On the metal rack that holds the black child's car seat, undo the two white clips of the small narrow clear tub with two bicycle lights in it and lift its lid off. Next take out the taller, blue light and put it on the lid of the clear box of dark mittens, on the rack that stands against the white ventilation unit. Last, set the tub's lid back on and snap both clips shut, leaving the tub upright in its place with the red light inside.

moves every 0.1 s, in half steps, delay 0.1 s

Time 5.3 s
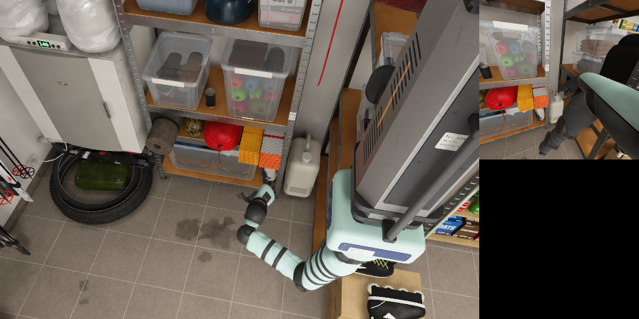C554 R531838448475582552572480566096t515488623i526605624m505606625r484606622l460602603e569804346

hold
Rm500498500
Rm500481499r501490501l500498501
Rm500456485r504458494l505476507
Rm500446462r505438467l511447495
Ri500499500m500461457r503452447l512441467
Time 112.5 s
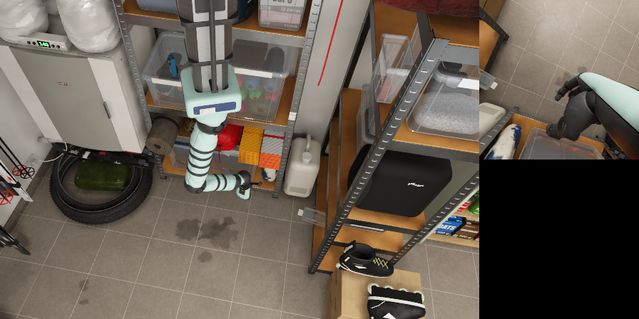C554 R531946514528567568474574438032t515514625i523578626m505543575r489540566l473537560e465845460

R500542500e500540500
R500540500e500540500
R500540500e500540500
R500540500e500540500
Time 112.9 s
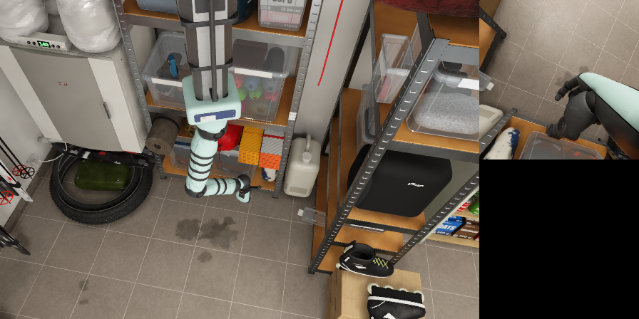C554 R531956514528567568474574438032t515514625i523578626m505543575r489540566l473537560e465854460

R501542498e500540500
R500540500e500540500
R500538500e498540499
R500540500e498540499
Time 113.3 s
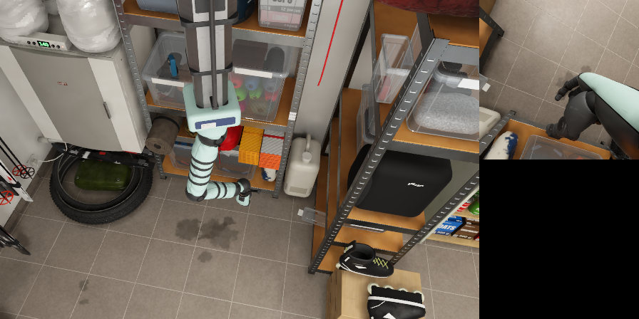C554 R531964514528567568474574438032t515514625i523578626m505543575r489540566l473537560e465863460

R500540500e500542500
R500542500e500542500
R500542500e500542500
R500540500e500542500
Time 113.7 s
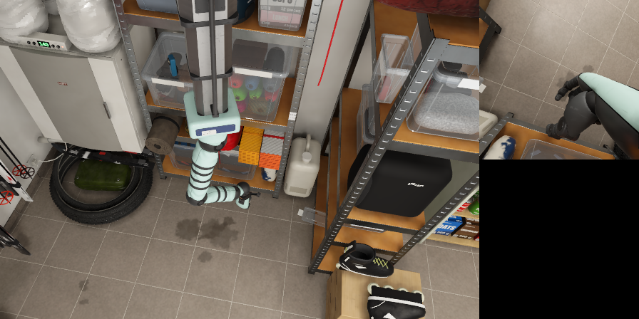C554 R531973514528567568474574438032t515514625i523578626m505543575r489540566l473537560e464872460

R502540501e498540499
R500538500e498540499
R500532500e495538498
R500524500e495534498
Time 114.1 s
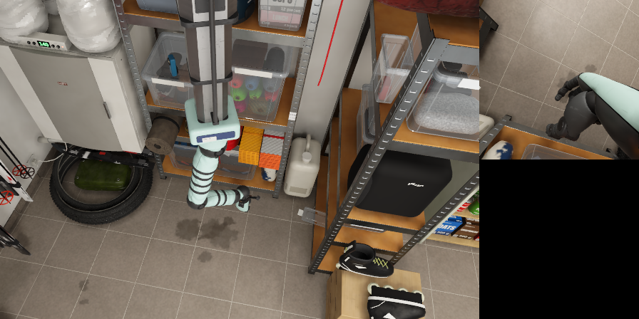C554 R531982514528567568474574438032t515514625i523578626m505543575r489540566l473537560e464881460

R500518500e496524498
R500514500e500512500
hold
hold
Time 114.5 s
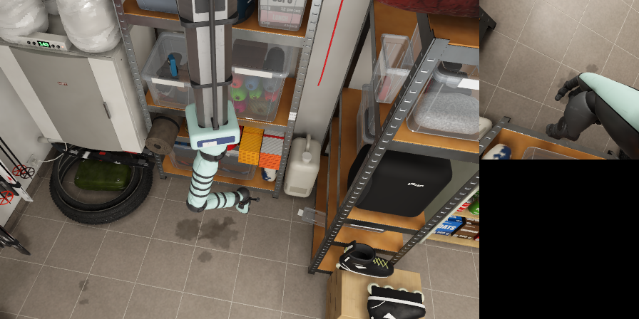C554 R531987514528567568474574438032t515514625i523578626m505543575r489540566l473537560e464886460

hold
hold
R500506500
R500516500e498516499
R500526500e496530498
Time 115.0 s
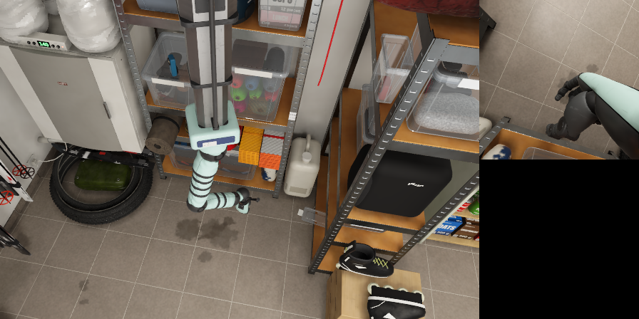C554 R531987514528567568474574438032t515514625i523578626m505543575r489540566l473537560e464886460

R498536499e498538499
R500546500e502540501
R502552501e505544502
R500550500e504544502
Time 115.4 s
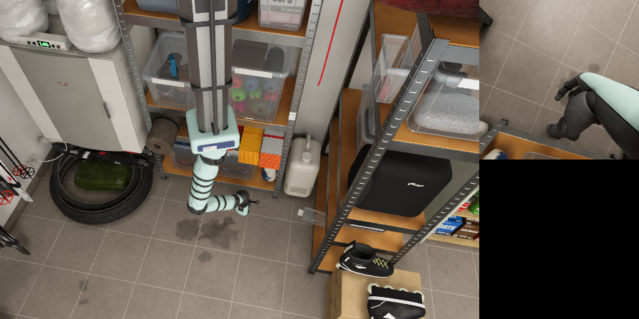C554 R531995514528567568474574438032t515514625i523578626m505543575r489540566l473537560e464894460

R500544500e500542500
R500542500e500542500
R500540500e500542500
R500542500e500540500
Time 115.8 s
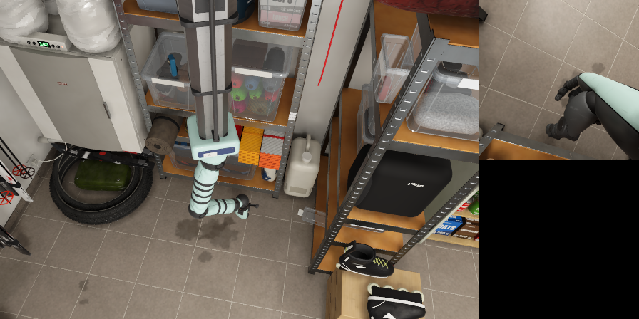C554 R531999514528567568474574438032t515514625i523578626m505543575r489540566l473537560e465904460

R500542500e500540500
R500542500e500540500
R500538500e498540499
R500540500e498540499
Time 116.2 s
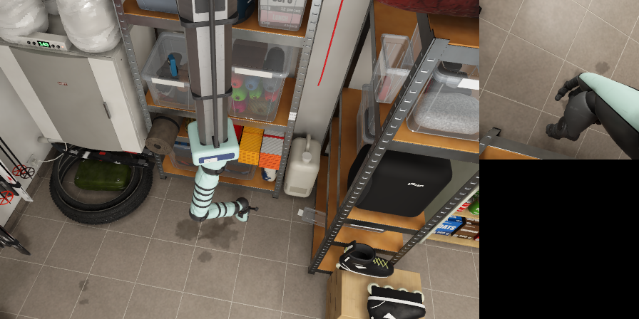C554 R531999514528567568474574438032t515514625i523578626m505543575r489540566l473537560e465913460

R500542500e500542500
R500540500e498542499
R500540500e498542499
R500540500e498542499
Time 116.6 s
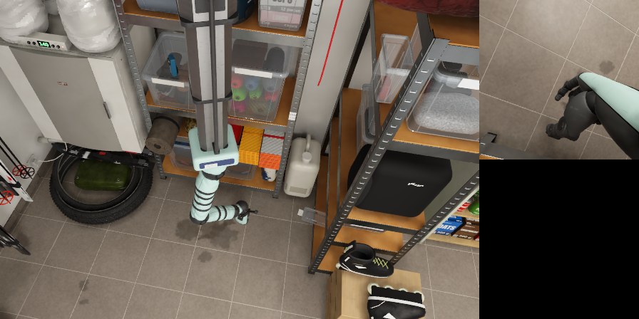C554 R531999514528567568474574438032t515514625i523578626m505543575r489540566l473537560e465922460

R500534500e496540498
R500524500e495532498
R500512500e496518498
R500504500
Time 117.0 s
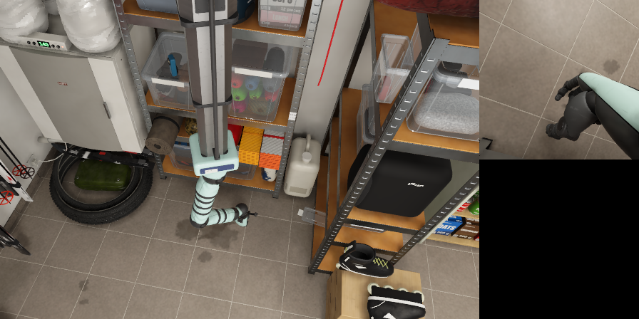C554 R531999514528567568474574438032t515514625i523578626m505543575r489540566l473537560e464930460

hold
hold
hold
B500498499
B501492496
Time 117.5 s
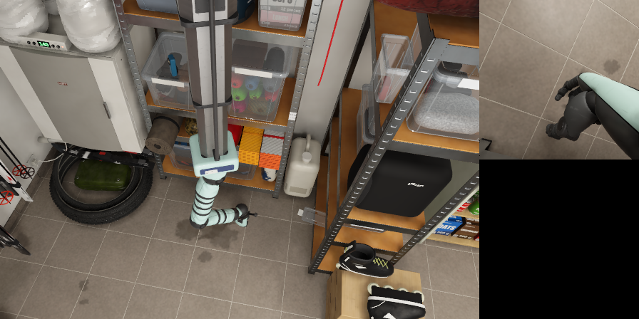C554 R531999514528567568474574438032t515514625i523578626m505543575r489540566l473537560e464931460

B503481490
B505469484
B506459478
B507450473
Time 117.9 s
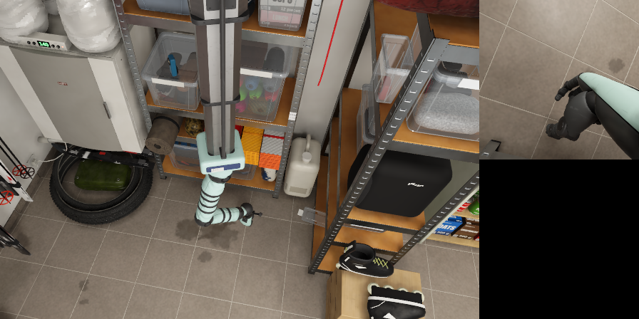C554 R541999516531567567472574439032t515514625i523578626m505543575r489540566l473537560e470931463

B508443470
B509439468
B509437466
B509437466
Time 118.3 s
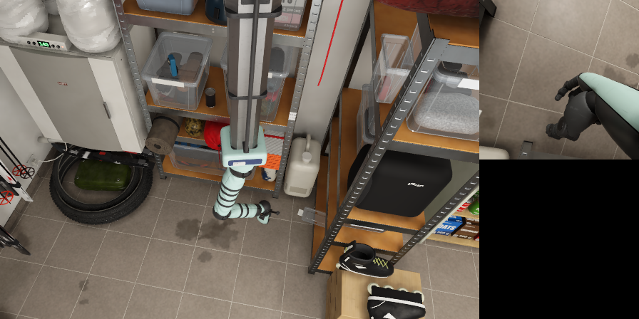C554 R574999520538567564466574443032t515514625i523578626m505543575r489540566l473537560e499931475

B509439467
B508443470
B507450473
B506459478
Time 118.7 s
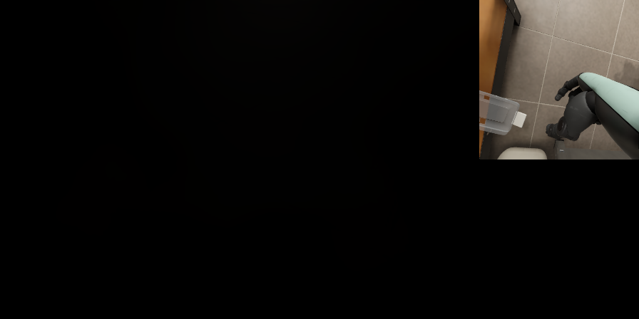C554 R600999520543567560461574446032t515514625i523578626m505543575r489540566l473537560e518931481

B505469483
B503480489
hold
hold
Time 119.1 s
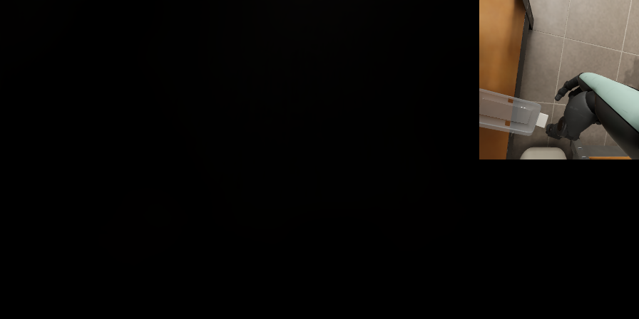C554 R613999519546567558458574447032t515514625i523578626m505543575r489540566l473537560e533931484

hold
hold
hold
hold
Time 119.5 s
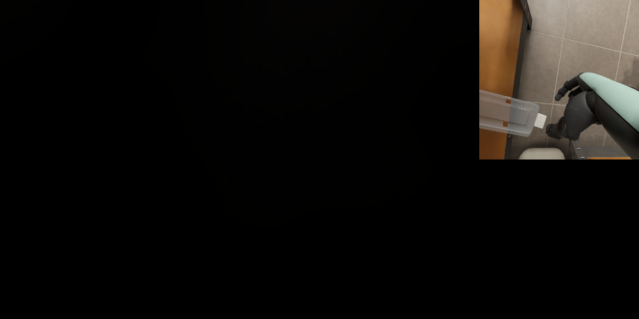C554 R612999519546567558458574447032t515514625i523578626m505543575r489540566l473537560e532931484

hold
R511526494507506494500t500502500i500499500
R526552485515512487500t500505500i500495500
R534564482516514483500i500496500m500500499r500500499l500500499
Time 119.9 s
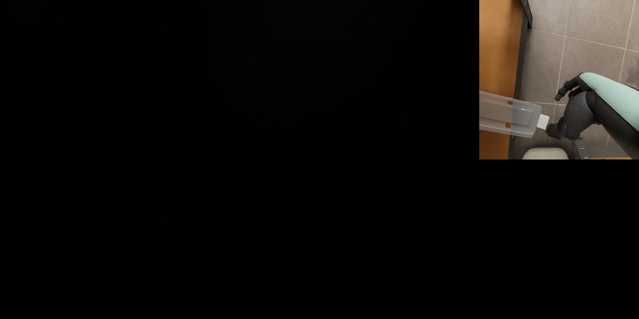C554 R614999518550563559459577451031t515515625i523578626m505543575r489540566l473537560e534931485

R531566483516514483500t500501500i500499500r500500499
R525560487515512487500i500499500r500499500
R520552494511510490500t500505499i500494499r500500499
R516548503508508491500t500501500i500499500m500500501r500500501
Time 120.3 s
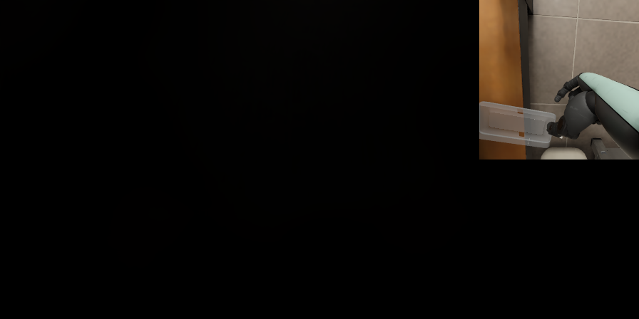C554 R622999515563549560465587466025t515518624i523573625m505543574r489540566l473537559e549934491

R512542507508506492500t500501500
R506526507504504495500r500500501
hold
hold
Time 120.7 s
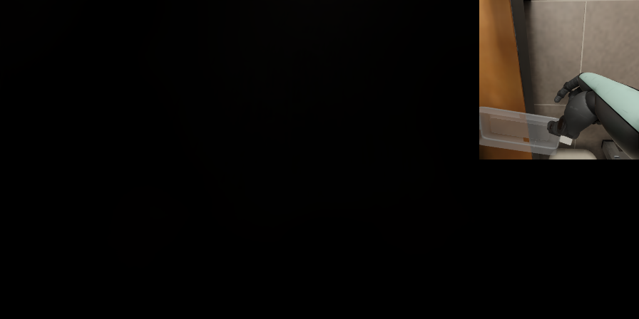C554 R624999516567543560468590471024t515519624i523573626m505543575r489540566l473537559e560934491

hold
hold
hold
hold
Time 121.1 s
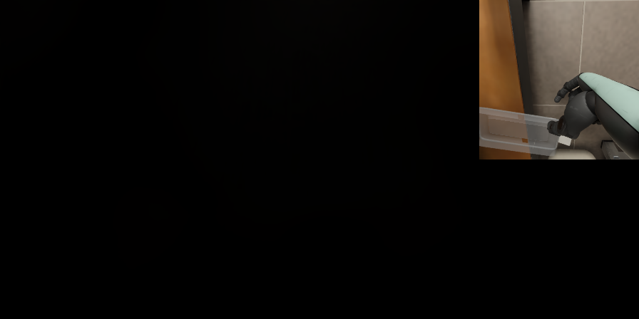C554 R623999516567544560468590470024t515519624i523574626m505543575r489540566l473537559e560934491

hold
hold
R505508513494496508500t500501500i500499500
R508516527487494514500
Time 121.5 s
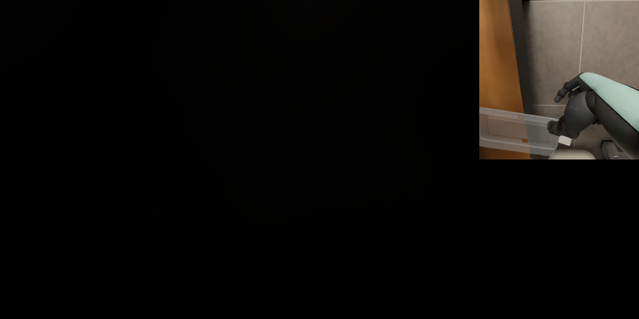C554 R623999516566545560467589470024t515519624i523574626m505543575r489540566l473537559e560934491

R517512531491496511500
R519504526495498507500
R516502518
R516502518
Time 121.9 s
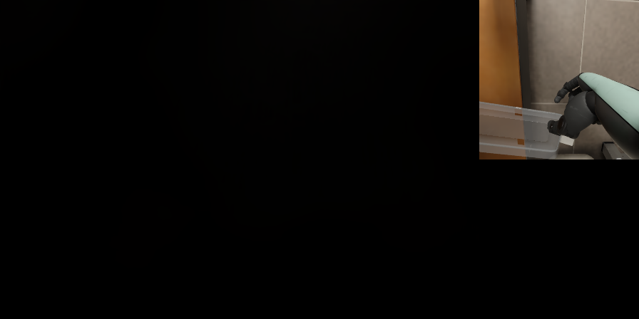C554 R626999522561553559462585463023t515520624i523573626m505543575r489540566l473537559e567934493

R520500520
R521498518
R511500509
R503500503
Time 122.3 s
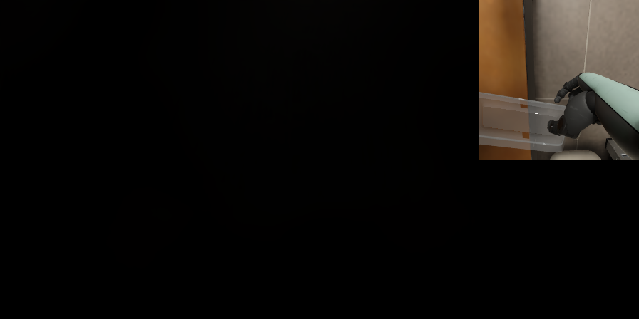C554 R630999526561553559462585463023t515520624i523573626m505543575r489540566l473537559e574933496

hold
Rt500501500i500498500
R500500500t500505500i500495500
hold
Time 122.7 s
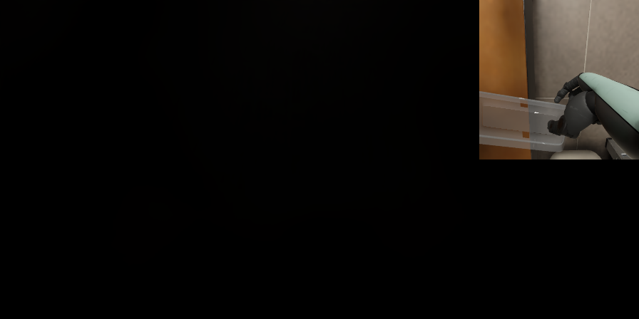C554 R630999526561553559462585463020t515522624i523570626m505543575r489540566l473537559e575932496

Rt500504500i500495500
Rt500504500i500495500
Rt500504500i500495500
Rt500504500i500495500
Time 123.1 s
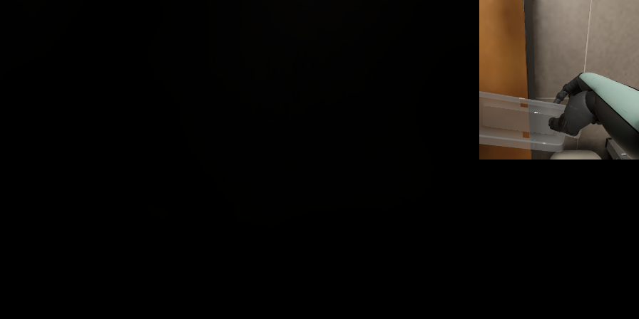C554 R630999526561553559462585463013t515527624i522565626m505543575r489540566l473537559e575932496

Rt500504500i500495500
Rt500504500i500494500
Rt500504500i500494500
Rt500505500i500499500
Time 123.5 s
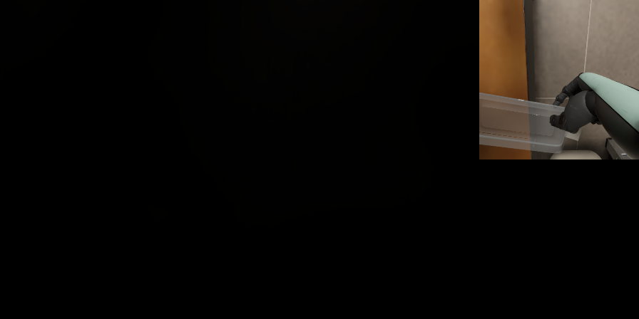C554 R630999526561553559462585463005t515531625i521559626m505543575r489540566l473537559e575932496

Rt500506498i499493497m500500499r500500499
Rt501516494i498482492m500500497r500500497l500500498
Rt503525490i498473487
Rt503527489i498473486m500500497r500500497l500500497
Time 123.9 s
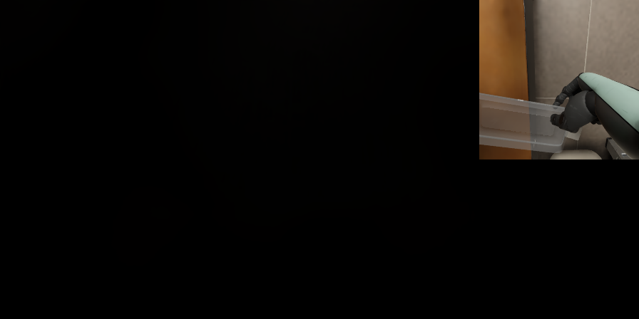C554 R630999526561553559462585463002t515533624i521557625m505543573r489540564l473537558e575932496

Rt505527489m500500497r500500497
Ri498475487m500500497r500500497l500500498
Rt508526489m500500497r500500497l500500498
Rm500500497r500501497l500500498
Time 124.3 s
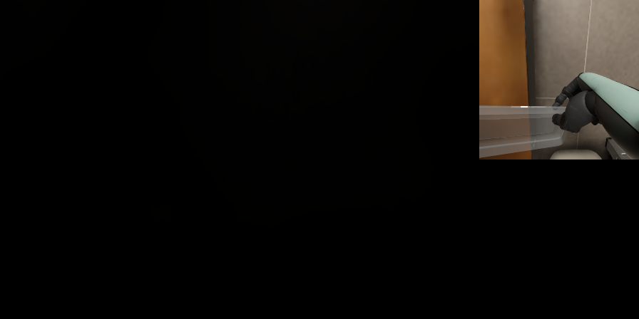C554 R630999526561553559462585464000t512535623i521556625m505543568r489540560l473537555e575932496

R500498500t508528488i498473485m500500497r500501497l500501498
R499486497502500496500t508530486i497471483m500500497l500501498
R495472496505500493500i498470483m500500497r500501498
R490464493507500494500t509530486m500501498l500501499
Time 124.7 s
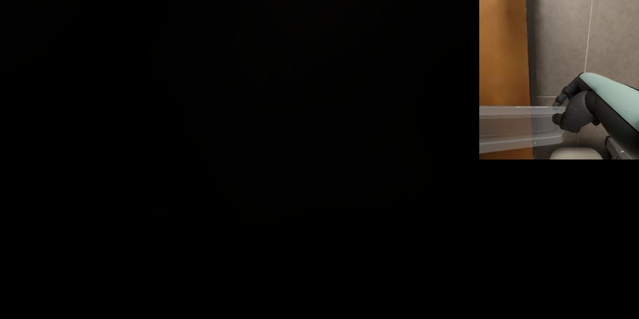C554 R630999526562550560464586465000t512535623i521554624m505543564r488541557l473538552e567934493

R487462494505500493500
R484458491t510532485i498474485m500501499r500501499l500501499
R473452488
R457446479
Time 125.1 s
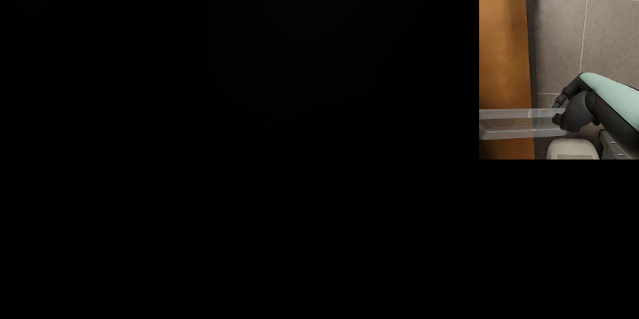C554 R627999524563548561466588467000t512534624i521553624m505545563r488542556l472539551e554934490

R446444474499500502500
R445448476t510533484l500501500
R454454480497500501500
R474472489
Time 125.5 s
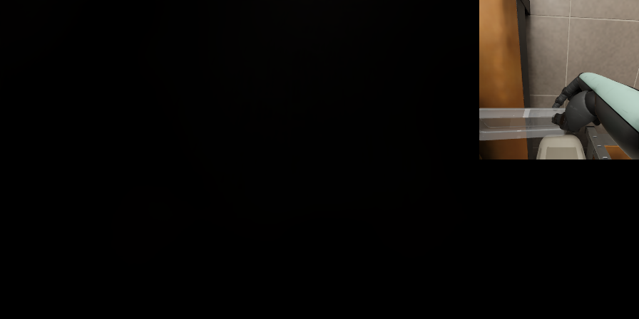C554 R615999519562550560464587466000t512534624i521553624m505545563r488543555l472540551e534931488

hold
hold
hold
R498500499
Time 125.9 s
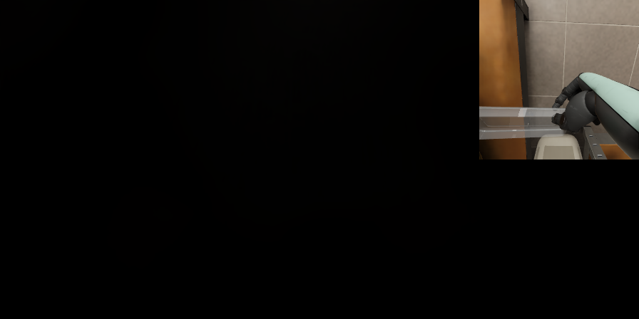C554 R614999518562550560464587465000t512534624i521553624m505545563r488543555l472540551e528930489

hold
Rt511534483
hold
B500501500
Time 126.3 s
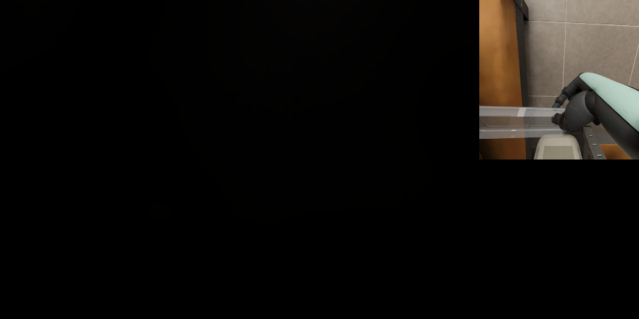C554 R613999518562550560464587465000t513534624i521553624m505545563r488543555l472540551e528930489

B498506500
B495516500
B491527500
B488538499
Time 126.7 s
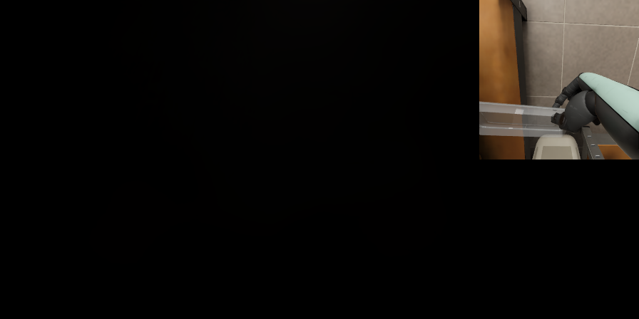C554 R610999517562550560464587465000t514533624i521553624m505545563r488543555l472540551e525930488

B486547499
B483553499
B481558500
B481561500
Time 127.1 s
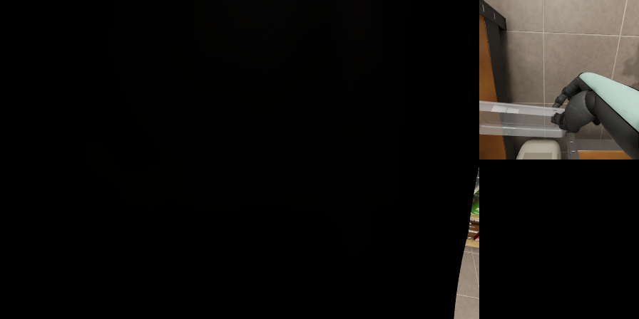C554 R587999511562550560464587465000t514533624i521553624m505545563r488543555l472540551e505930483

B481561499
B481559499
B483555499
Rt510534483i498475486 B485549499
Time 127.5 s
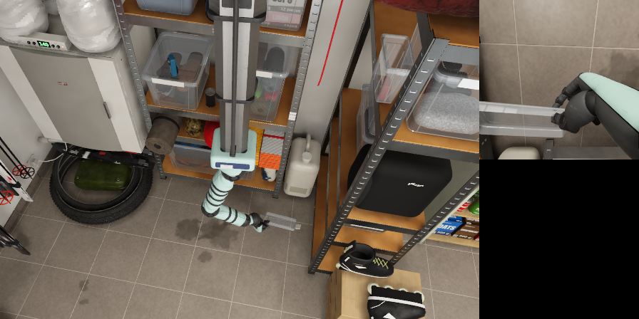C554 R560999504562550560464587465000t514533624i521553624m505545563r488543555l472540551e478930476

B487542500
B489533500
B493522500
B496511500
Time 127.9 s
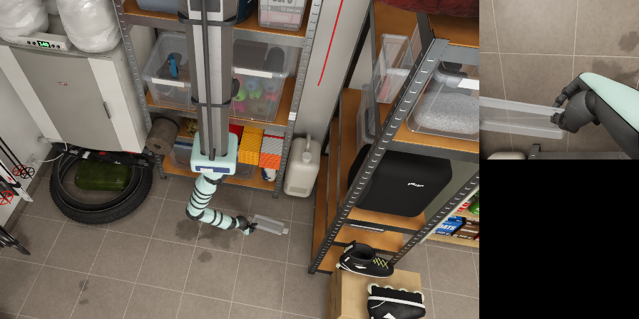C554 R542999500563550560464586465001t515533624i521553624m505545563r488543555l472540551e458930472

hold
hold
hold
hold
